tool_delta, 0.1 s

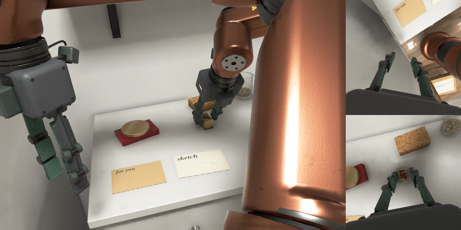R 63 386 680, -17 85 50, 95 0 32, 42. L -196 275 335, 0 100 0, 82 0 -57, 55. Camera 1282, -4 48 87, 100 8 0

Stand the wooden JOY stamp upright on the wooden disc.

R499500502500500500479 L500500500500500500499
